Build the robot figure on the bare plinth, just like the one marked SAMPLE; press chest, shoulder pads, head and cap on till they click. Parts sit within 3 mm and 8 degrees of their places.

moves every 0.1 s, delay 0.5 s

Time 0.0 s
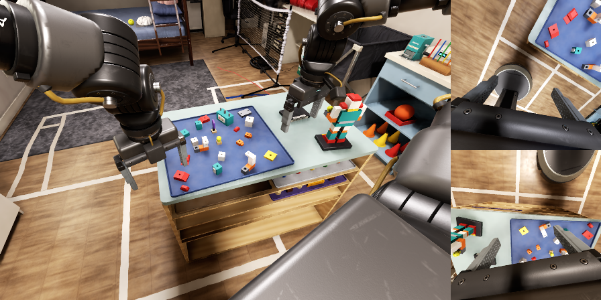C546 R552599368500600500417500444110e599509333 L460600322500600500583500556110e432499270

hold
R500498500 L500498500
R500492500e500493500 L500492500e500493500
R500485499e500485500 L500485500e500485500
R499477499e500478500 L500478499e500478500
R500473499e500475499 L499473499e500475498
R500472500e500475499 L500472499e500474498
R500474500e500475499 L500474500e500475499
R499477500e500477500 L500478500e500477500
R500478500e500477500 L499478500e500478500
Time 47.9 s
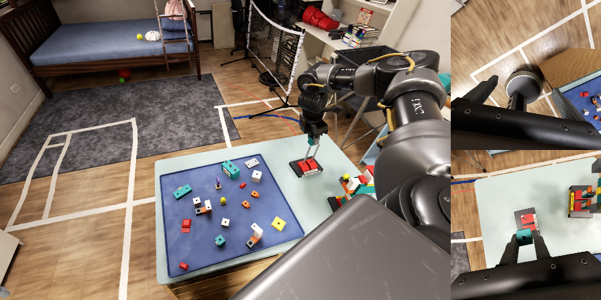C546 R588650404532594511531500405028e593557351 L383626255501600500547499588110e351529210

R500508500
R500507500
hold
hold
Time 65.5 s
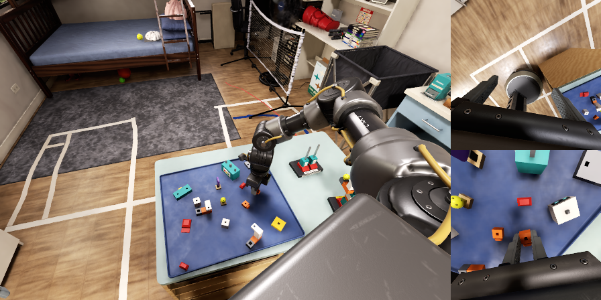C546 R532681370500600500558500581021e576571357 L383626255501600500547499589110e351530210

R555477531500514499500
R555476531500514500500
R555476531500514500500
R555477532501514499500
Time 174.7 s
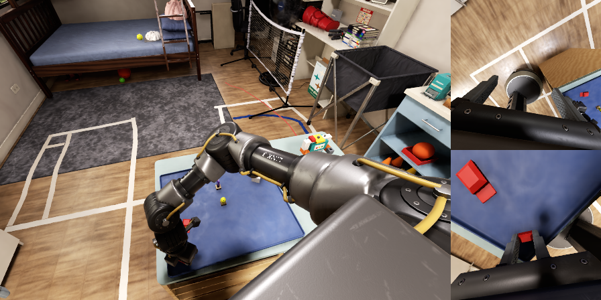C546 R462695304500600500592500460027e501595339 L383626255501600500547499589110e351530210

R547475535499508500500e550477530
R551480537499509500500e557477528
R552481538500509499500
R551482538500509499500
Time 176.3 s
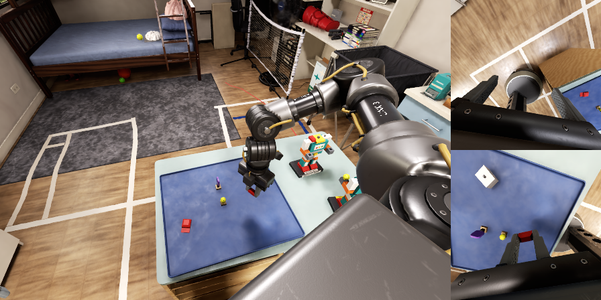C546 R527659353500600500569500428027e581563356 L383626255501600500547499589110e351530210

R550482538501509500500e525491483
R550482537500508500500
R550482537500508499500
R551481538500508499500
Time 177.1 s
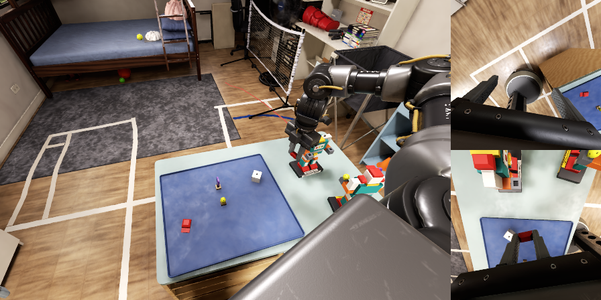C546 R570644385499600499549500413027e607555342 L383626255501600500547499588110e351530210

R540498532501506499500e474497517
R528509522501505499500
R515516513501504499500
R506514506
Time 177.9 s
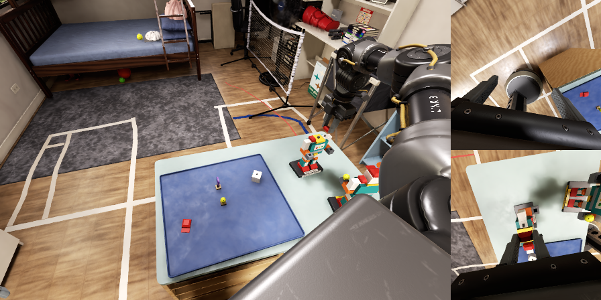C546 R601640408499600500532500405027e598554349 L383626255501600500547499588110e351530210

hold
R499500500
R499500500
hold
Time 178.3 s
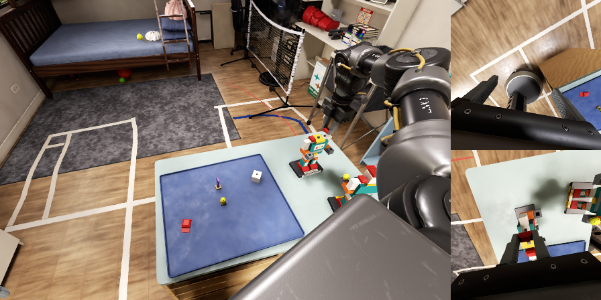C546 R601641408499600500532501405027e596555350 L383626255501600500547499589110e351530210

hold
R500505500
R500510500
R500511500
R500509500
R500507500
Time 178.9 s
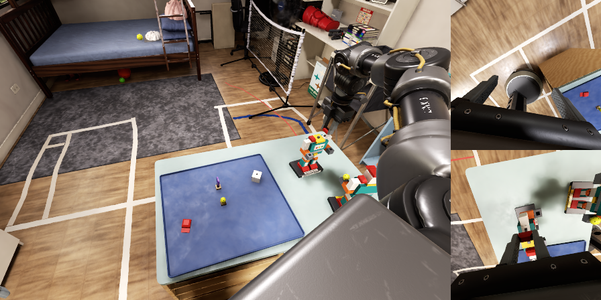C546 R601642408499600500532500405027e596555350 L383626255501600500547499589110e351530210

R500506499
R499504500500500500500
hold
hold
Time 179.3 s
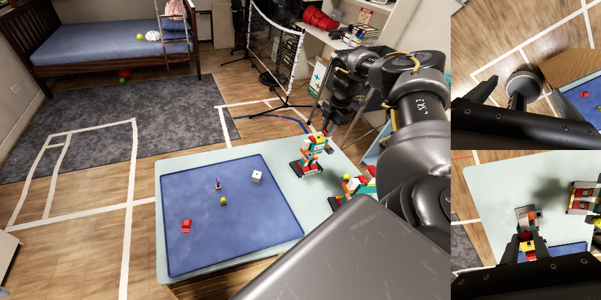C546 R601646408500600500532500405027e595557350 L383626255501600500547499588110e351530210

R499500500
hold
R499502500
R499505500
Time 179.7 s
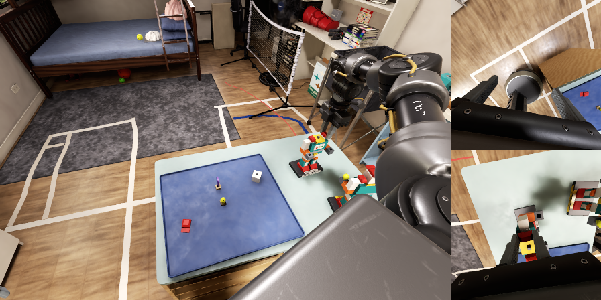C546 R601647408500600500532500405027e595558350 L383626255501600500547499589110e351530210

R499508500
R499509500
R499511500
R499511500
R499510500
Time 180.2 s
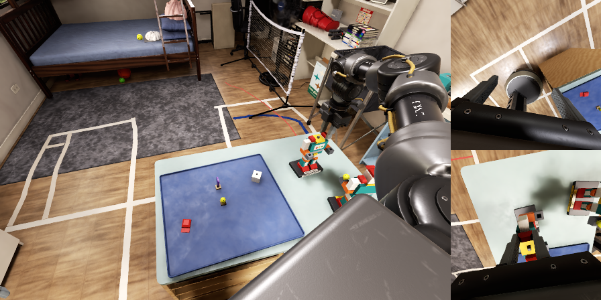C546 R601648409500600500532500405027e595559351 L383626255501600501547499589110e351530210

R499506500
R499503500
R499500500
R499498500
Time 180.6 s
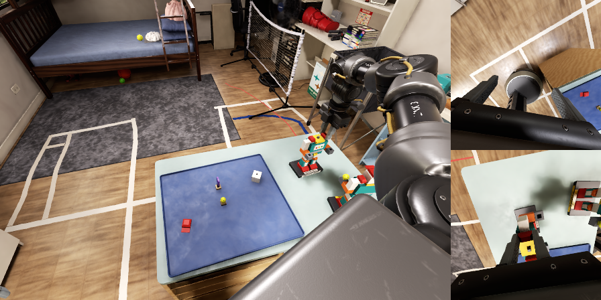C546 R601648409500600501531501405027e595559352 L383626255501600501547499588110e351530211

R498498500500500500500
hold
hold
R499499499
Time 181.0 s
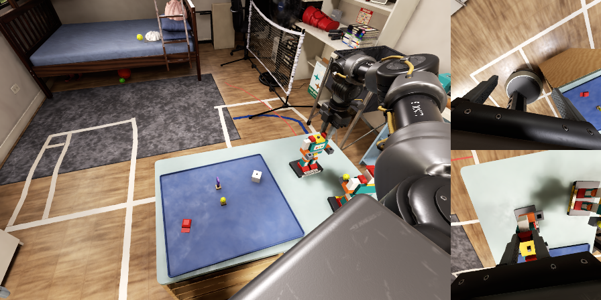C546 R601648408500600500532500405027e595559350 L383626255501600500547499589110e351530210

hold
hold
hold
R499499499500500500510
R499499499500500500507
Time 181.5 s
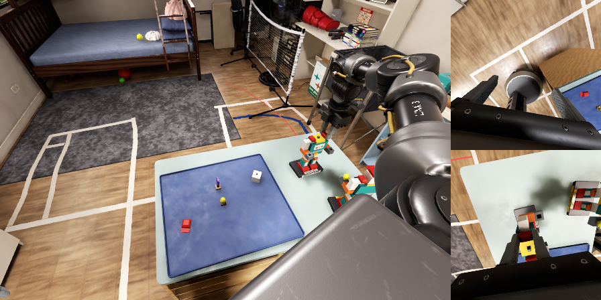C546 R601648408500600500532500405027e595559350 L383626255500600500547499588110e351529210

hold
hold
R501495500500499500500
R500483501500497500500
R492472499500493500500
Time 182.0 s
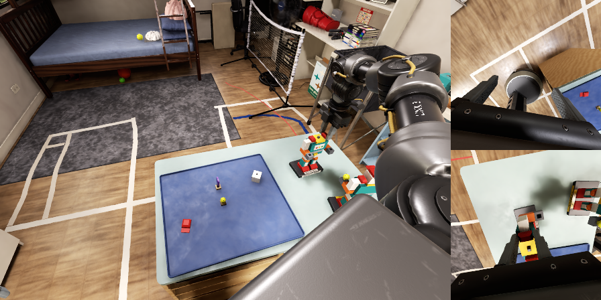C546 R601648408500600500532500405037e595559350 L383626255501600500547499589110e351530210

R477465494500487500500
R461471488500481500500
R448491485500478500500
R440511483499477500486
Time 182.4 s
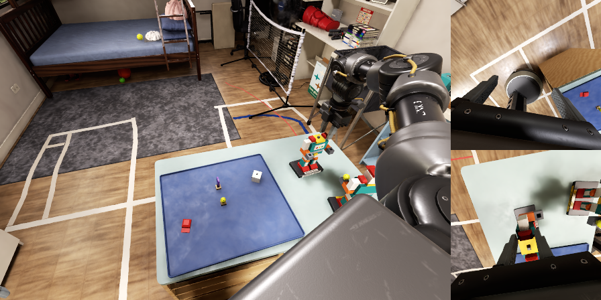C546 R600643408500600500534500406034e595557350 L383626255501600500547499589110e351530209

R437523482499477500500
R437525483499477500500e484504511
R438525482499477501500e477505512
R437525481500476501500e474505514
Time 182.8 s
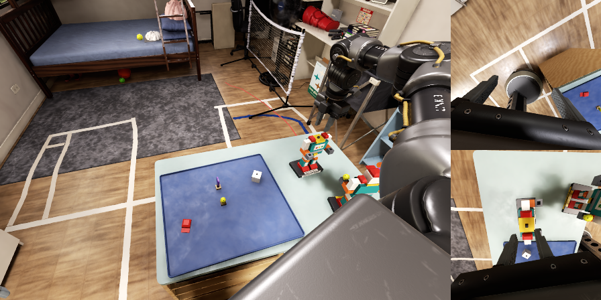C546 R587635405500600501554501416034e600551348 L383626255501600500547499588110e351530210

R437525481500477501500
R438524482500477501500
R438526482499477500500
R437525482500477500500
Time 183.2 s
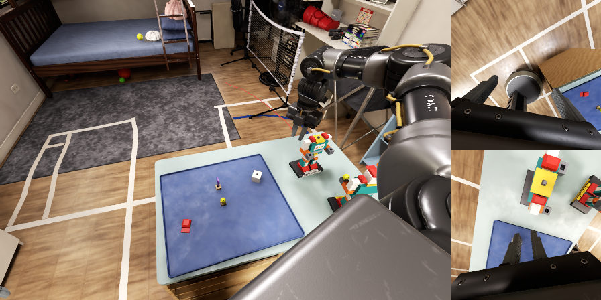C546 R559645397501600500581499441020e593553351 L383626255501600500547499588110e351529210

R437524482500477501500
R438524481500477501500e449511510
R438525481500477500500
R440524483500477500500
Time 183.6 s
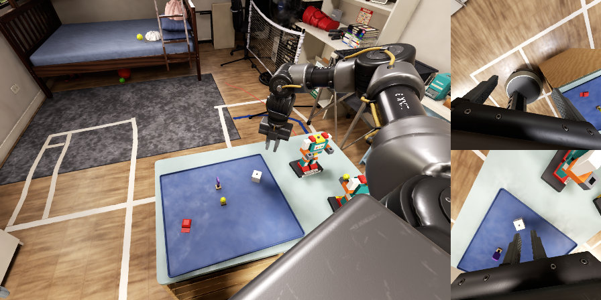C546 R537654390501600500594499466020e579557357 L383626255501600500547499589110e351529210

R445524484500479501500
R453522487500482501500
R466521490500486500500
R479516494500490500500
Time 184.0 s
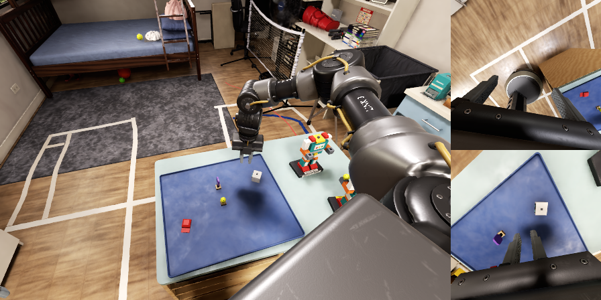C546 R509666382501600500600499502020e558562362 L383626255500600500547499589110e351529210

R490509497
hold
R501500500
hold
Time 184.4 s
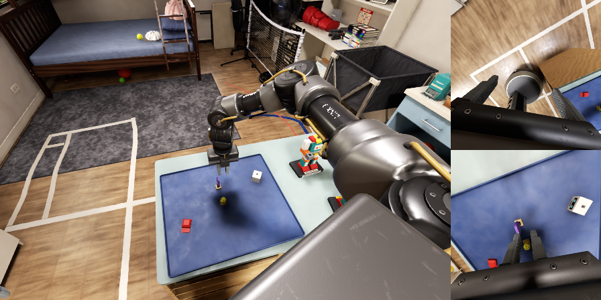C546 R492675377501600499597499526020e540569361 L383626255501600500547499589110e351529210

hold
hold
hold
R501500500
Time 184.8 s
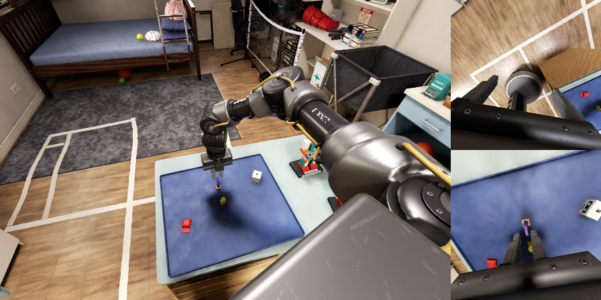C546 R490676377500600500596500528020e536570360 L383626255501600500547499588110e351529210

hold
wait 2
R501508500
R501516500
R501520500
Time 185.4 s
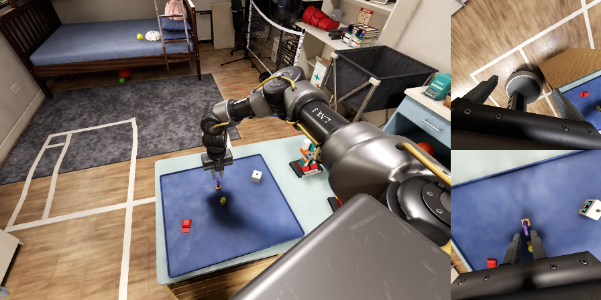C546 R490676377500600500596500528020e537570360 L383626255501600500547499589110e351530210

R500518501
R500514500
R499509500501500501480
R500505499
hold
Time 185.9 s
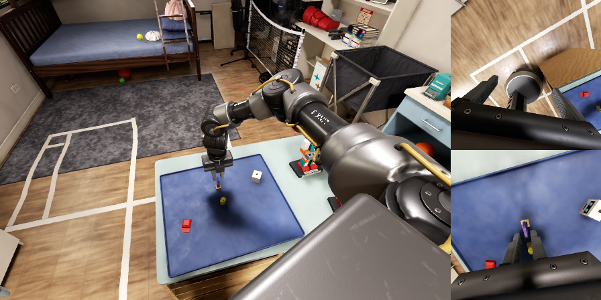C546 R490681377500600500596500528020e535574359 L383626255501600500547499589110e351530210

R500500500
hold
hold
R500498500
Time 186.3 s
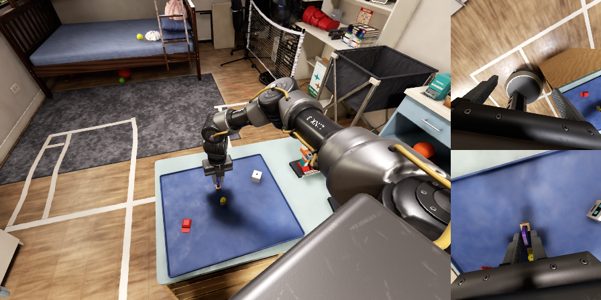C546 R490685377500600500596500528009e535577359 L383626255501600500547499589110e351530210

R500488500
R501476500500503500500
R507461501500510500500
R516452502499517499500e525468507
R529451505499521499500e536468506
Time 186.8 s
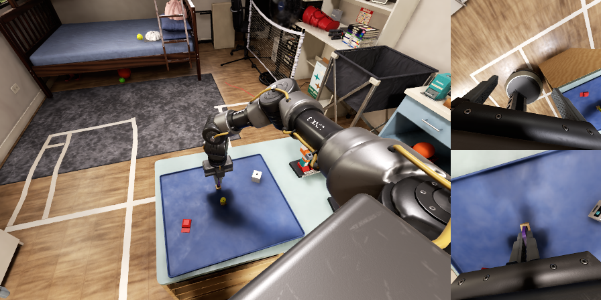C546 R490685377500600500596500528005e535577359 L383626255501600500547499589110e351530210

R542456507499523500500e547473504
R553465509500524500500e555478500
R558472510500524500500
R560476510499524500500
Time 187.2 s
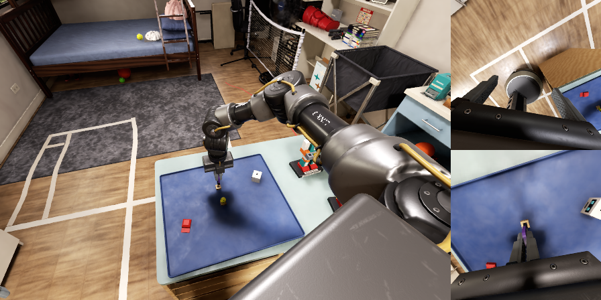C546 R492674377499600501598500519005e542568361 L383626255501600500547499588110e351530210

R559476509499524500500
R558476509500524499500
R560476509500524499500
R560476510500523499500
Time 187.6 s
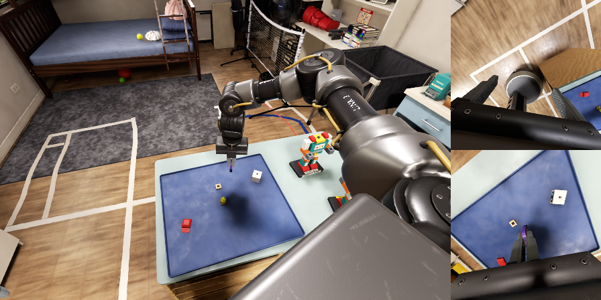C546 R509657380500600501599500487005e563558361 L383626255501600500547499588110e351529210

R559476510500523500500e540488480
R560476510500524500500e538486479
R559476510500524500500e534489479
R560478509499524499500
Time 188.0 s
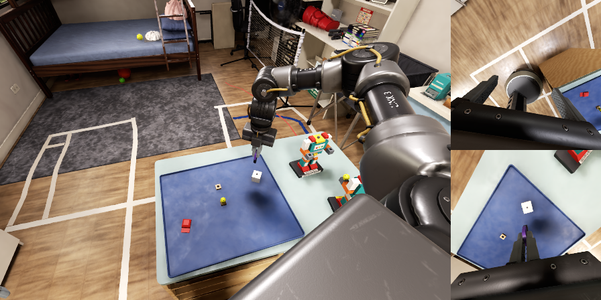C546 R533648384500600500589500455005e584554355 L383626255501600500547499589110e351530210

R558483509500523499500
R551499509500521499500
R541515507500519499500
R525525504500515499500
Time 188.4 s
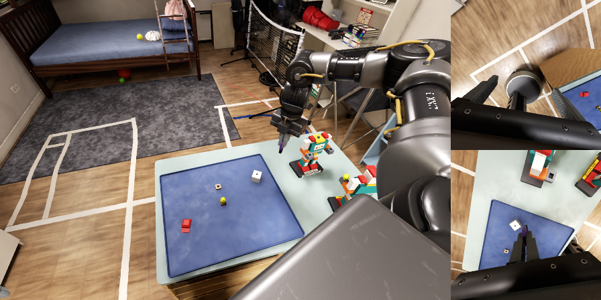C546 R557638388499600500570501428005e600550347 L383626255501600500547499589110e351530210

R511524502500511500500
R503516501500506500500
hold
hold
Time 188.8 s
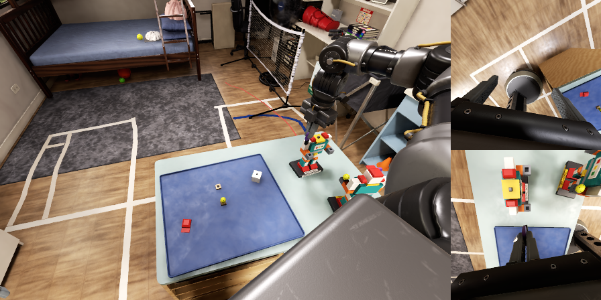C546 R579634392500600500544500410005e608551341 L383626255501600501547499588110e351530210

hold
hold
R499507500501500500500
R499514500
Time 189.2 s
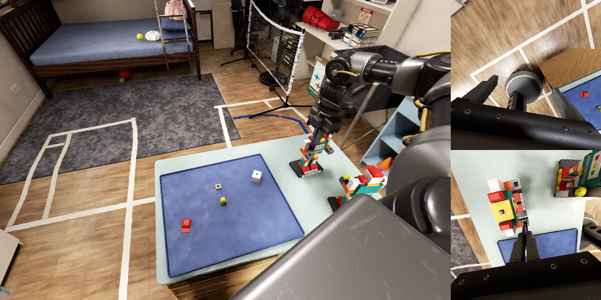C546 R584642392500600499532500405005e609554341 L383626255501600500547499589110e351529210

R500516500
R500514500
R500510500
R500507499
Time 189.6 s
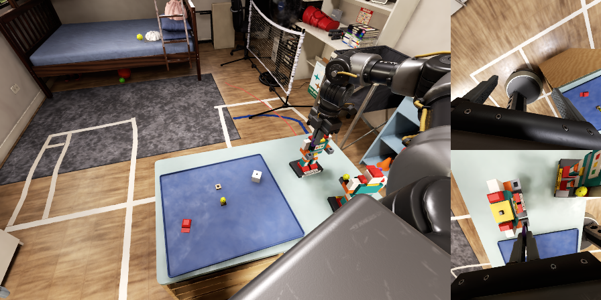C546 R584642393500600500532500405005e609554341 L383626255501600500547499589110e351529210

R500503500
hold
R500500500
hold
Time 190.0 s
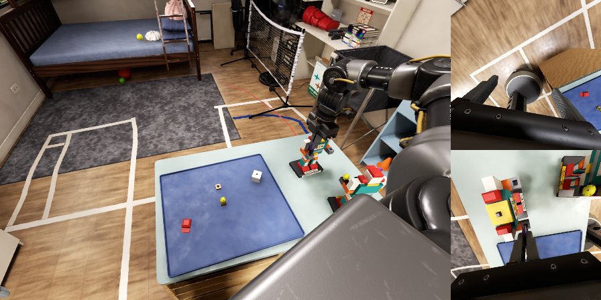C546 R584648392500600500532500405005e608556342 L383626255501600500547499588110e351529210

hold
R500503500
R500506500
R500507500
R500505500
hold
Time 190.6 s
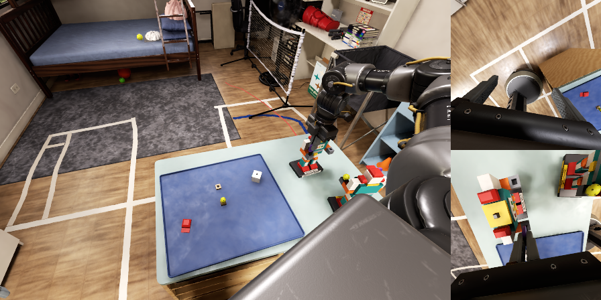C546 R584650393500600501532501405005e608556342 L383626255501600500547499589110e351529210

hold
hold
R500500500500500500510
R500500500500500500509
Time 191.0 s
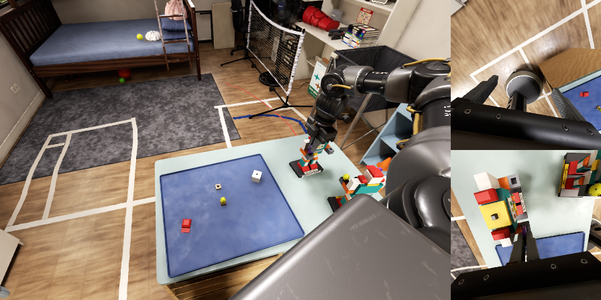C546 R584652393500600500532500405005e607557342 L383626255501600500547499589110e351529210

hold
hold
R500493500
R500481500
R494468497
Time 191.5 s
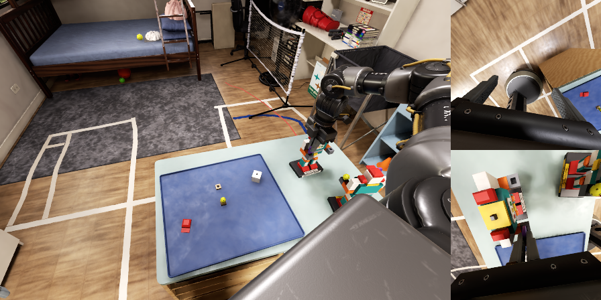C546 R584652393500600501532501405015e607557342 L383626255501600500547499589110e351529210

R483458493e503485497 Le500500500
R467468487500501500500
R452492482
R443517478499501499522
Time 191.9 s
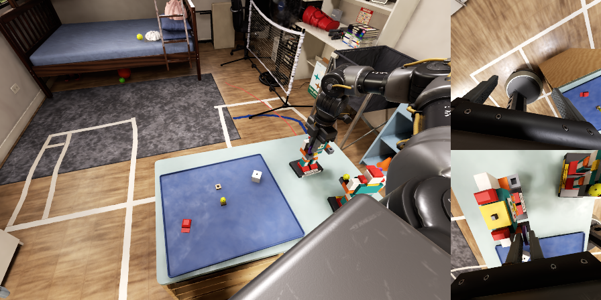C546 R584649393500600501532501405014e608556341 L383626255501600500547499589110e351529210

R440529478
R441532478e469506522
R442533477e463508522
R443532476500501501500e460510521
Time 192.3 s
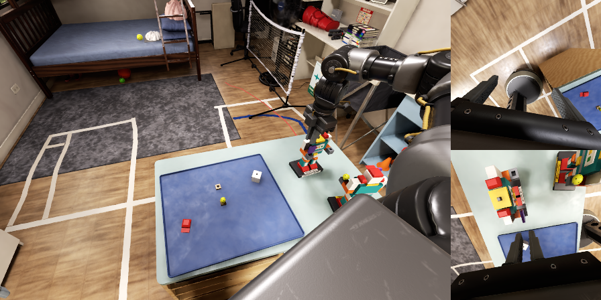C546 R570639387500600501531501405014e608552342 L383626255501600500547499589110e351530210

R443531477
R442531477
R443532477
R443532478
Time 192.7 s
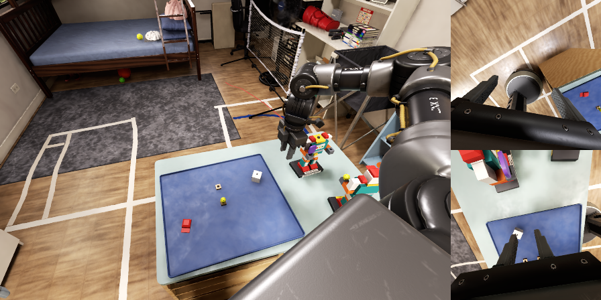C546 R546652378501600500530500405036e595554350 L383626255500600500547499589110e351529210

R442532478500501501500
R445531478e445523506
R451529480e448521502
R460526484
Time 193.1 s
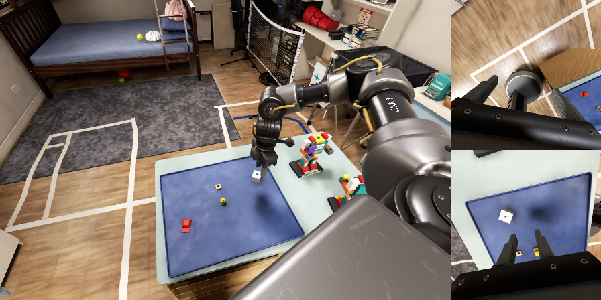C546 R526663370501600500529500404036e576562358 L383626255501600500547499589110e351530210

R472523489
R484516494
R494508498
hold
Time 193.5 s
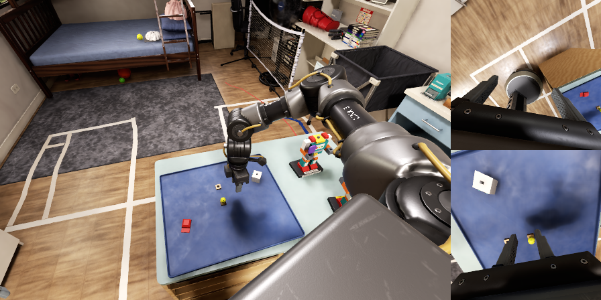C546 R504676361500600500529500404036e554571361 L383626255501600500547499589110e351529210

hold
hold
R500507499500501500500
R500514499
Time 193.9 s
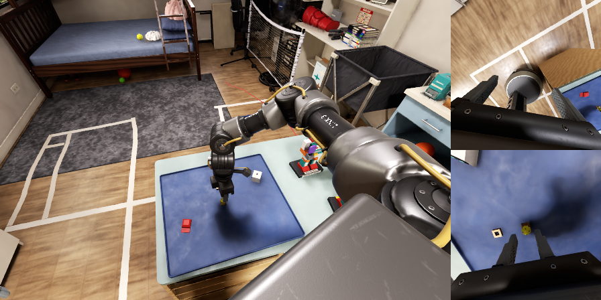C546 R496683358500600500529500404036e545577360 L383626255501600500547499589110e351530210

R500518499
R500516500
R500513500
R500508501500500500464
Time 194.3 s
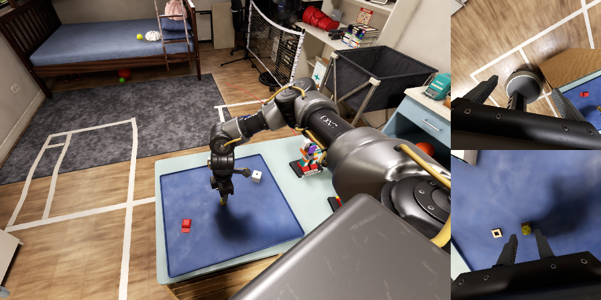C546 R496685358500600500528500404036e545578360 L383626255501600500547499588110e351530210

R501504500
hold
hold
hold
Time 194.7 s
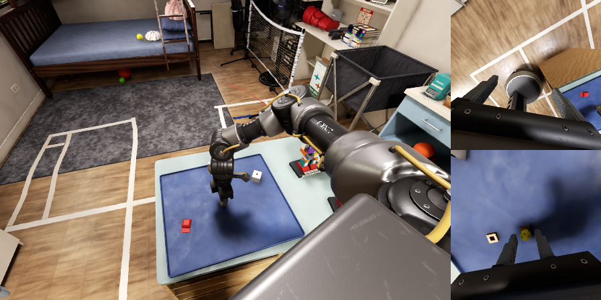C546 R496690358500600500528500404036e543582358 L383626255501600500547499589110e351530210

hold
R500498500
R500487500500501500500
R501474501500503500500
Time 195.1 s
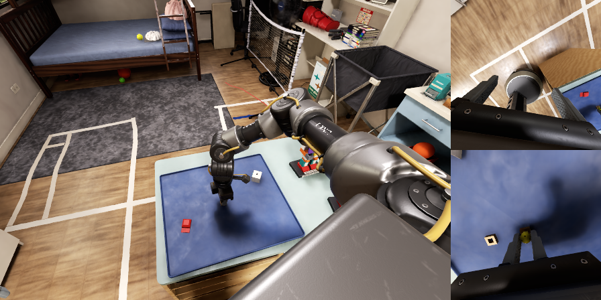C546 R496691358500600500528500404020e543583358 L383626255501600500547499589110e351530210

R508458503500509500500e517471508
R518449506500514500500
R533450512499518500500
R546458517499519500500
R556467521499520499500
R559473522500519499500e555478491
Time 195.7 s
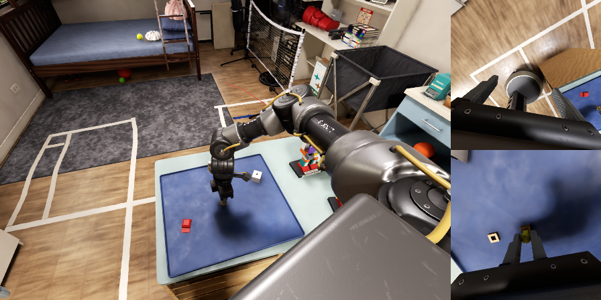C546 R496684358500600500525500403020e547577360 L383626255501600500547499589110e351530210

R560476522500519500500
R560475522500519500500
R561475522500520500500
R560476523500519499500
